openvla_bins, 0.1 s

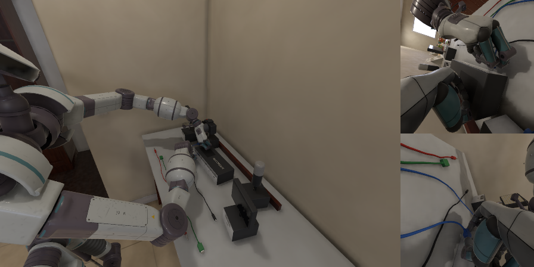R -43 154 1245, 53 51 67, -44 -51 74, 7, tips 23 38 133, 27 75 135, 8 56 78. L 67 89 1257, 58 61 53, -12 -59 80, 0, tips 24 -47 131, 29 -67 133, 9 -56 78. Base. Camera 805, -1 -86 -51

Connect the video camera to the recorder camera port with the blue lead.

129 128 129 129 128 127 0 128 128 128 128 128 128 128 128 128 128 128 128 128 128 128 1 129 123 126 129 133 125 128 128 129 128 128 128
